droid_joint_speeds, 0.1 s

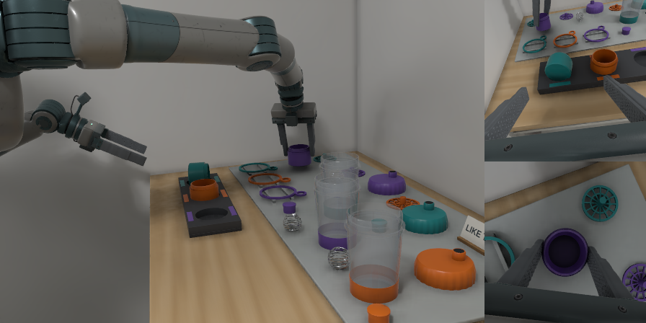R joints 84 39 -109 46 -81 50 8, 841 -482 64, 36 0 -93, -1 -100 0, 73. L joints 40 26 -65 125 29 -55 23, 528 -104 132, 43 -75 -50, -87 -50 0, 128. Torso joints 792. Base. Camera -547 -785 427, 91 32 -26, 32 -95 -7

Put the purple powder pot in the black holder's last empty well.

[0.24, 0.47, -0.24, 1.09, -0.39, -0.10, 0.52, 0.45, -0.01, 0.01, 0.00, -0.02, 0.00, 0.02, -0.01, 0.00, 0.007, 0.000, 0.000, 0.00]
